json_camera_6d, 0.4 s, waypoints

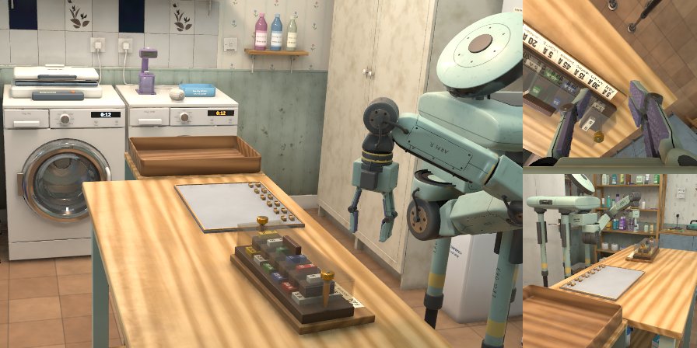R 232 116 1535, -5 96 29, 87 18 -45, 60. Base. Camera 708, 6 -96 -28
{"arm": {"position": [0.232, 0.116, 1.535], "rotation": [0.482, -0.229, 0.845, 0.874, 0.184, -0.449], "gripper": 0.060}, "base": [0.000, 0.000, 0.000]}

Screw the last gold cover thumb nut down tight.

{"done": true}
